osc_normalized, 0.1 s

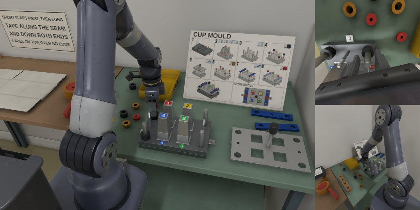R 431 -47 77, 0 -1 -100, 97 26 0, 43. Base. Camera -297 -297 681, 76 24 -61, 27 -96 -5

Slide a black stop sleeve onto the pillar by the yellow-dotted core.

[0.007, 0.051, 0.082, 0.000, 0.000, 0.000, 0.11, 0.000, 0.000, 0.000]
